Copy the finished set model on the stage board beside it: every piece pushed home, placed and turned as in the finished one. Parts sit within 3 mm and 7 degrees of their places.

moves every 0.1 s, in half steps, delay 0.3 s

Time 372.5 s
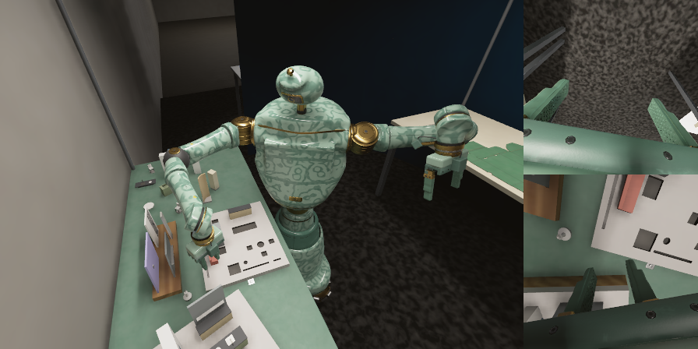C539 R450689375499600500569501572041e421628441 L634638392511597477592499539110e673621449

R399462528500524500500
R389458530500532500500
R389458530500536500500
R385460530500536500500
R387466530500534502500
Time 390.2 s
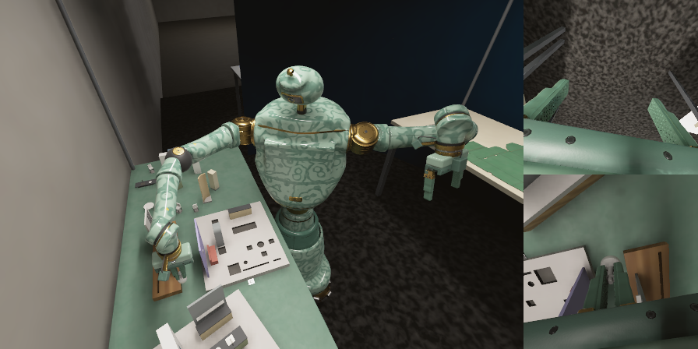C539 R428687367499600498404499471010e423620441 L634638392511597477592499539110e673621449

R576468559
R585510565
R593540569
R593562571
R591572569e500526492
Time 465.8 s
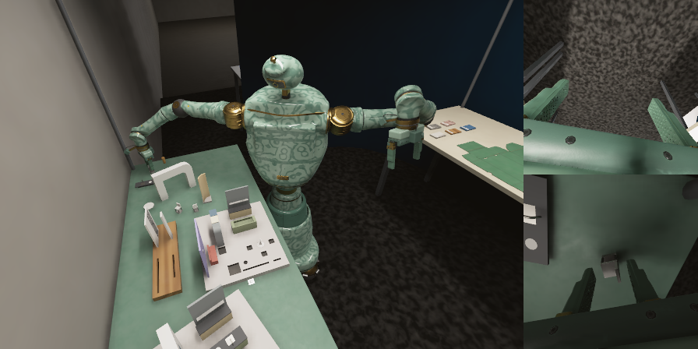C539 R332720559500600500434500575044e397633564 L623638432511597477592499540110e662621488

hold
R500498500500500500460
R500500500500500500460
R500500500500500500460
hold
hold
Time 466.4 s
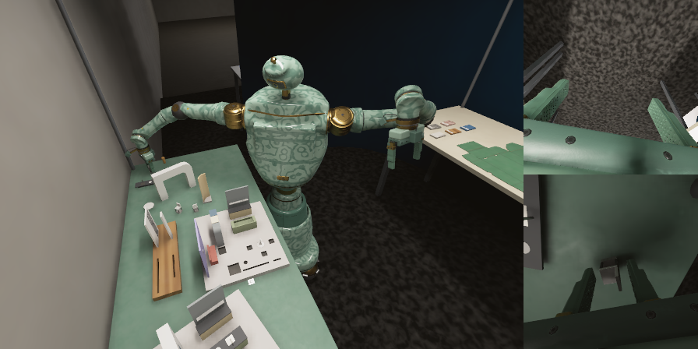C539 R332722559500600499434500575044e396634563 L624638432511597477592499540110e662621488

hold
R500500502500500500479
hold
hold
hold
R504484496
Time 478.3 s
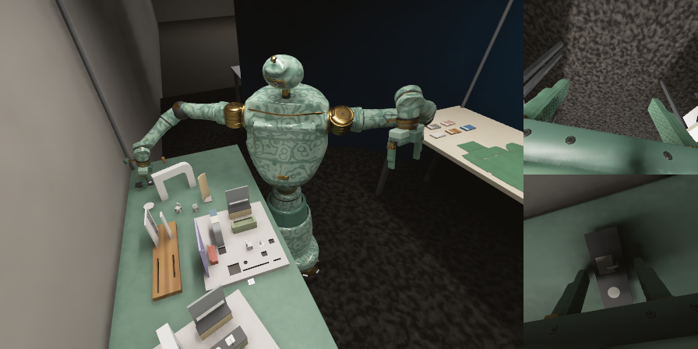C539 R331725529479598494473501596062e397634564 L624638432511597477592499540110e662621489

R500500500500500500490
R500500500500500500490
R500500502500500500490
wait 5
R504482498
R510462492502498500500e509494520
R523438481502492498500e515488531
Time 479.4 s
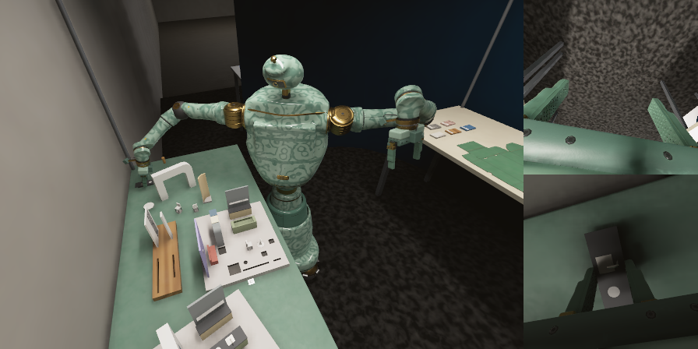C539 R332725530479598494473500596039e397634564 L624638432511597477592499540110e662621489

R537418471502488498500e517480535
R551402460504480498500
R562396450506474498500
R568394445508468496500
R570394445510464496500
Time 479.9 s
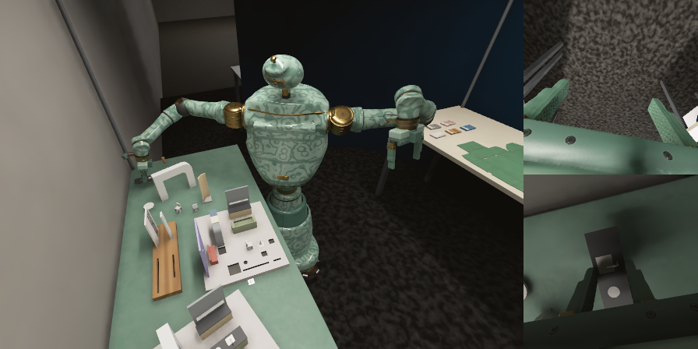C539 R338710525480598494467499594039e401629572 L624638432511597477592499540110e662621489

R570404447510462496500e502476498
R570422447508458494500e498484492
R580450441510448492500e489492480
R592478434512438492500
R599494430510430492500
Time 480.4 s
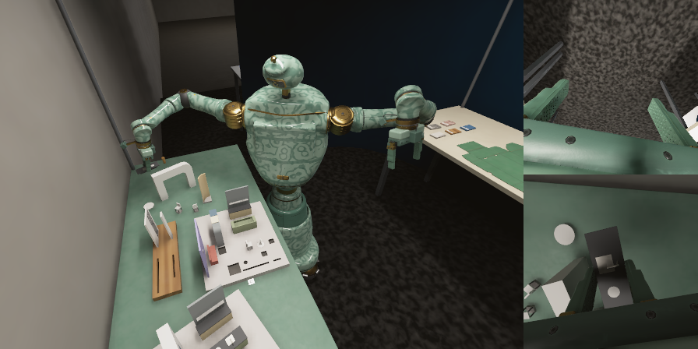C539 R355683511483598495439493579039e403621574 L624638432511597477592499540110e662621488

R601498430510424490500
R601498430510422490500
R600498434508422490500
R600500436506422488500
R596498440504422488500
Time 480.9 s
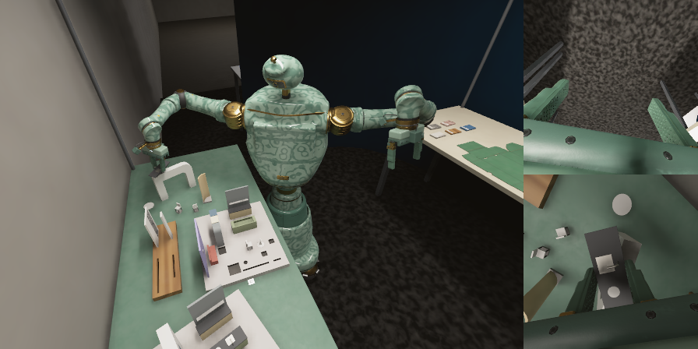C539 R380677493491600498405492529039e397621564 L624638432511597477592499540110e662621488

R596498440504422488500
R596498440502422488500
R598498440500422488500
R598496442500424488500e492538404
R602496442498424488500
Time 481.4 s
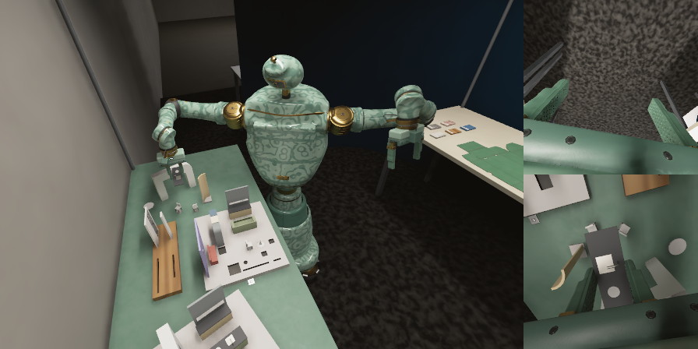C539 R408677475502600501413502451039e391629544 L624638432511597477592499540110e662621488

R606496440495424486500
R614498438493422486500
R616498436493426486500
R612506440491434486500
R608520442492442488500
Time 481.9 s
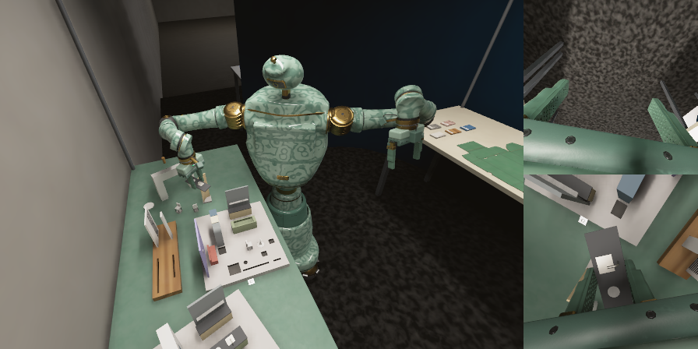C539 R436676458512599503467507406039e392638516 L624638432511597477592499540110e662621488

R602550448492452490500
R594578452494462490500
R582594459494472492500
R567594467496478494500
R543582480496488496500
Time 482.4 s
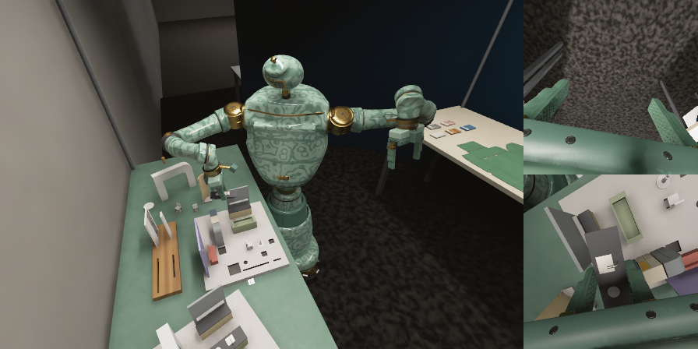C539 R464686443518598506518503402039e404646491 L624638432511597477592499540110e662621488

R520566491
R506544498498500498500
R500528500
hold
hold
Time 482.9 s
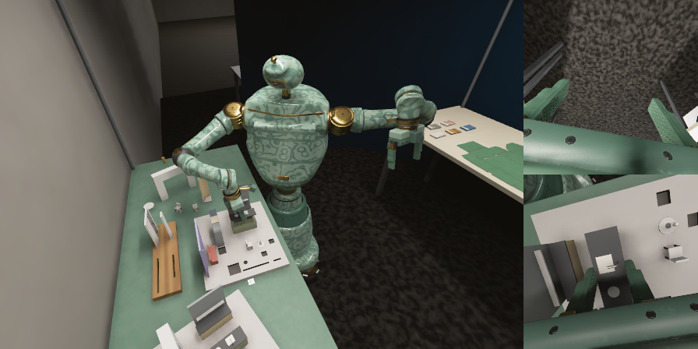C539 R474704438520598506529500404039e412656485 L624638432511597477592499540110e662621488

R498500500
hold
hold
R500506502500502502500e504508500
R500512502500502504500e506510500
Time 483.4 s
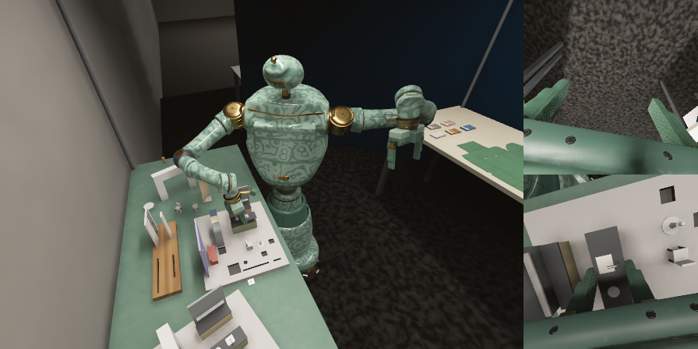C539 R474707438520598505529499404039e412657486 L624638432511597477592499540110e662621488

R500514502
R500512500
R500512500
R500512500
R500512500
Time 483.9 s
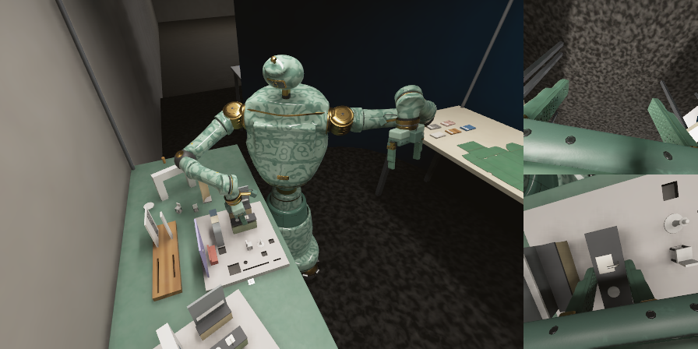C539 R474709438519598506528500404039e413659486 L624638432511597477592499540110e662621488

R500512502
hold
R498506502
hold
hold
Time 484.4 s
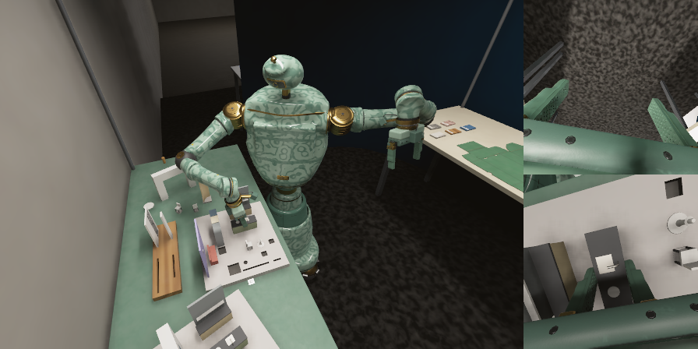C539 R474712438520598505528500404039e413660487 L624638432511597477592499540110e662621488

R500506500500500504512
hold
R500502500500500502500
hold
hold
hold
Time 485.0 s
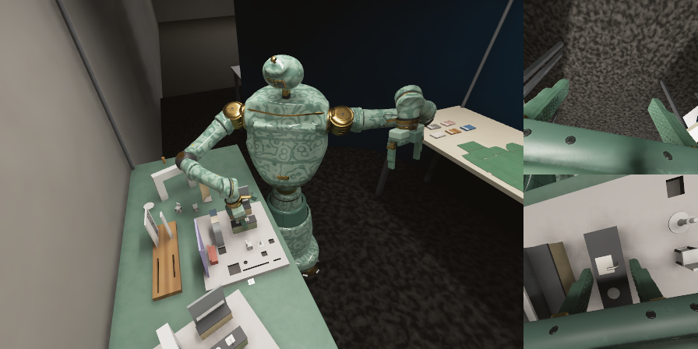C539 R474713438519598506528500404051e413660486 L624638432511597477592499540110e662621488

hold
R500466502
R500438502
R500452500e502500496
Re514534505
R500500500e520548509
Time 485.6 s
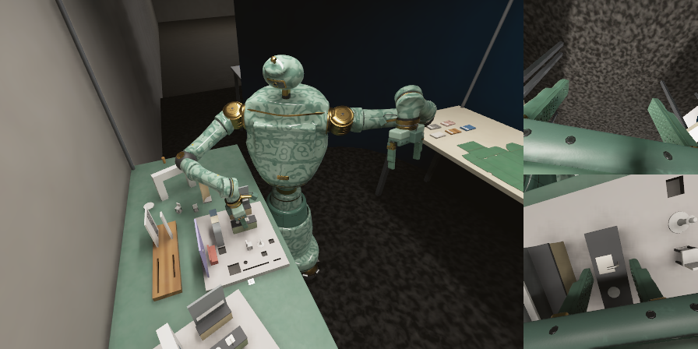C539 R474708438518598505528500404051e412657485 L624638432511597477592499540110e662621488

Re520546509
R496478510500498500493e510526506
R491430526e488484500
R484396543498496502500e470450501
R476390559498492502500e460440510
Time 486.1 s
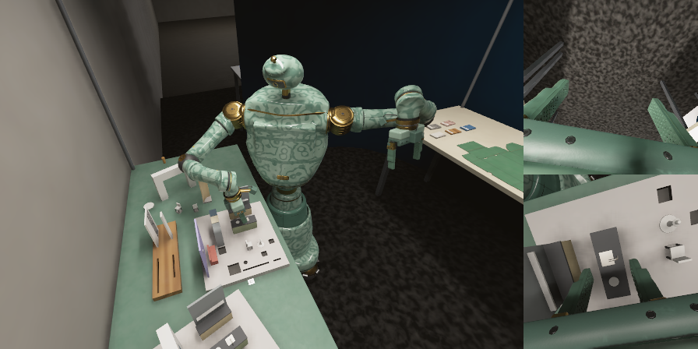C539 R474704438519598506528500404051e416666487 L624638432511597477592499540110e662621488

R469408571498488502500e457448526
R459440580498484502500
R443468590498478504500
R426488601496470506500
R408498600494460506500
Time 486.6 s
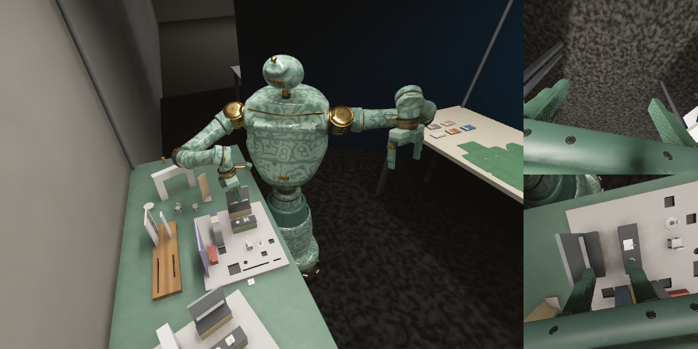C539 R468680452517598504534498406044e405654493 L624638432511597477592499540110e662621488

R393504588494454508500e446442656
R383508571494452510500
R372510547494450510500
R373514527494454508500
R388522508496464508500
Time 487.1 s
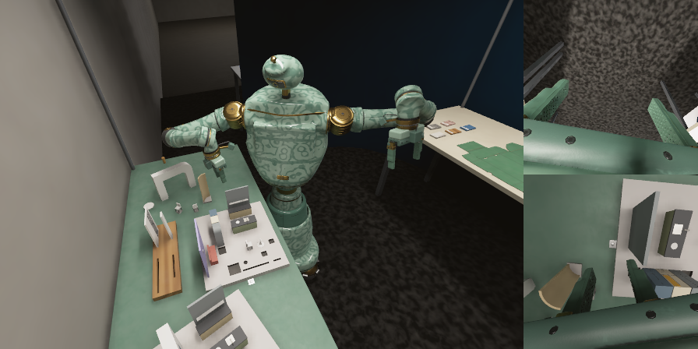C539 R445678476510600502563496423044e391640529 L623638432511597477592499540110e662621488

R400540494498472506500
R401568482498476506500
R401586478498480506500
R409586473498484504500
R425572475498490504500
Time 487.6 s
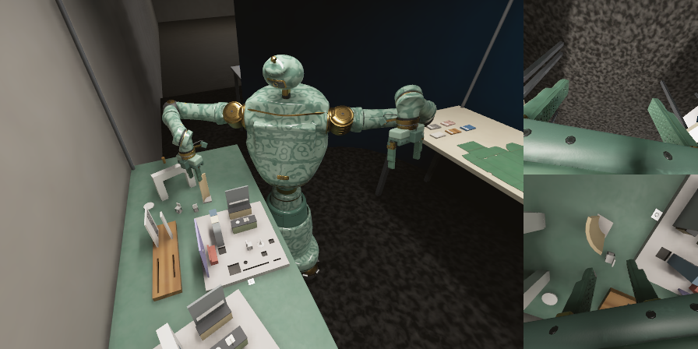C539 R412688479502600501588499452044e392625548 L624638432511597477592499540110e662621488

R457542484498496504500
R484518493
R494510496498500502500e498504496
R492510496e498504498
R490510496e498504498
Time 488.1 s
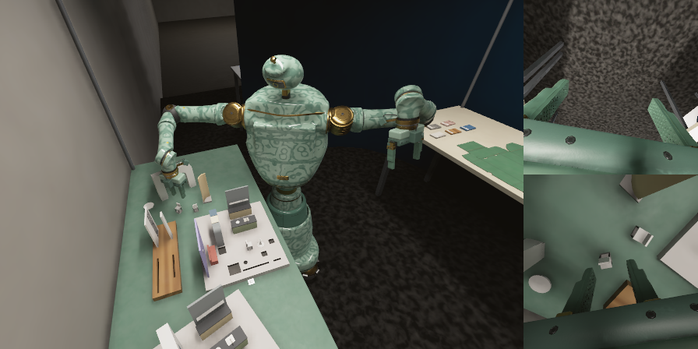C539 R396702475500600500591500459044e391631545 L623638432511597477592499540110e662621488

R492508496500498500500
R494508496e497470486 Le500498500
R494508498e497468484 Le498500500
R492508496e497464478 Le498500500
R490512494e498510498
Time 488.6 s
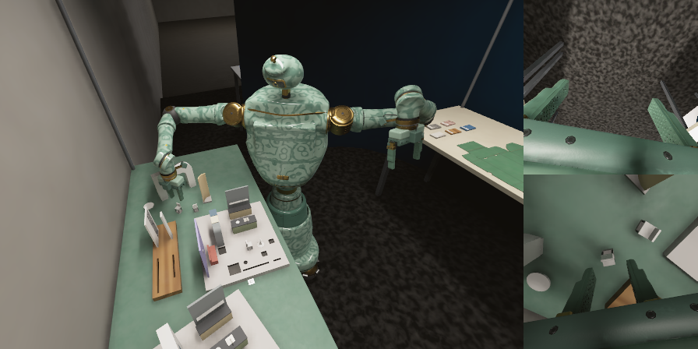C539 R394705474499600499592501460044e391631544 L624638432511597477592499540110e662621489

R490514492e497450464 Le498500500
R494510494e498510500
Re500508498
Re500504500
Re500500504
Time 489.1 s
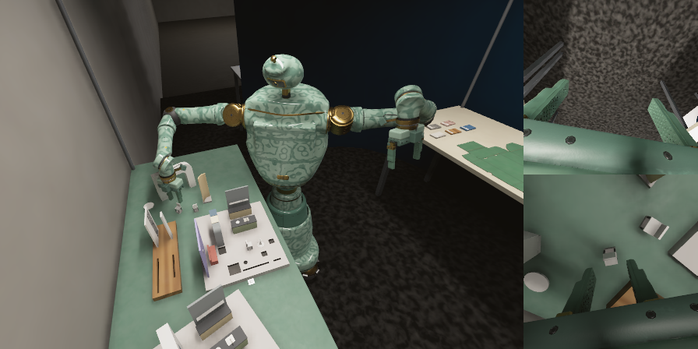C539 R392708473498600498591501460044e391633543 L624638432511597477592499540110e662621489

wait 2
R496524498504500498500e496420448
R496550498506504496500e497406422
R496572498e496408408
R496590498e498410398
R496600498e498412390
R496606498506504496460e498412386
R496608498506504496460e498412386
R496608498506504496471e498412384
Re498412384
Re498412384
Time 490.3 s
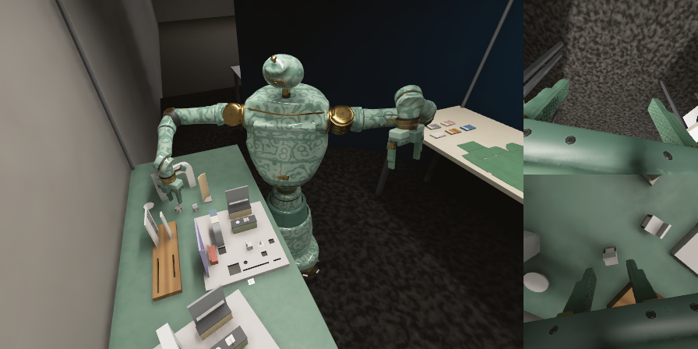C539 R392708473498600499591501459000e391633543 L624638432511597477592499540110e662621489

Re498412384
Re498412384
Re498412384
Re498412384
Re498412384
Re498412384
Re498412384
Re498412384
Re498412384
Re498412384
Re498412384
Re498412384
Re498412384
Re498412384
Re498412384
R500500500500500500500
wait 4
R500494500500516500540
R500490500500534500540
R500490500500552500540
R500494500500564498516
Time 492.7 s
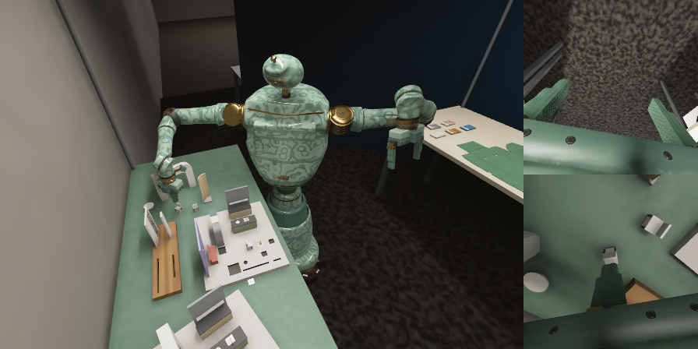C539 R392708473498600499591501458000e391633543 L624638432511597477592499540110e662621489

R500498500500570498500
R500500502500572498500
R500500502500574500500
R500498500500574500500
R500498500500574500500
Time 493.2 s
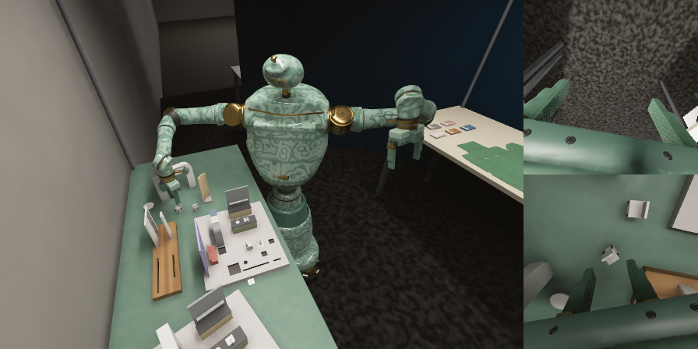C539 R392706473499600499556500417044e391633543 L624638432511597477592499540110e662621489

R500500500500574500500
R500502500498568500500
R500502500498562498500
R500500500500548498500
R498502500500534500500
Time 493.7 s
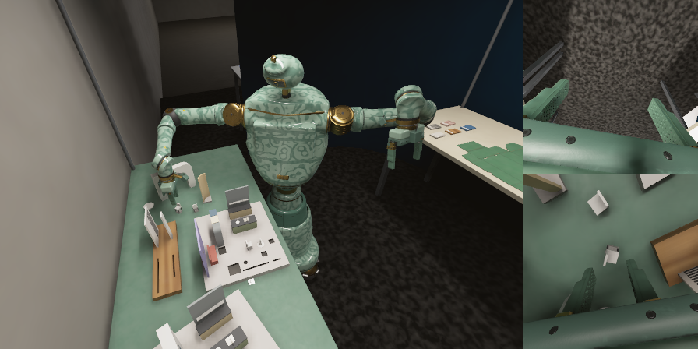C539 R392707473499600499485499401044e391633543 L624638432511597477592499540110e662621489

R500504500500520500500
R500506500500512500500
R500504500500506500500
hold
hold
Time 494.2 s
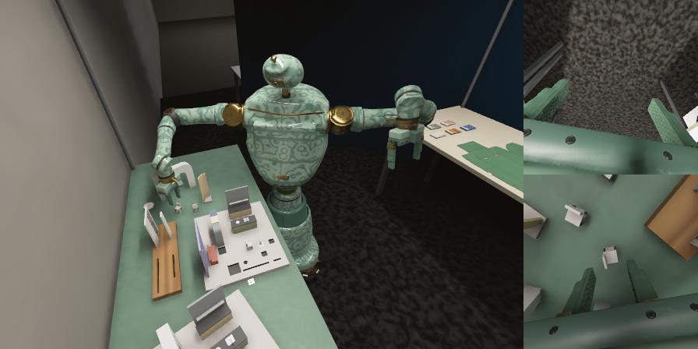C539 R392707472500600499458499409044e391634543 L624638432511597477592499540110e662621489

R502526502
R502552502
R500558502
R500550500
R500536500
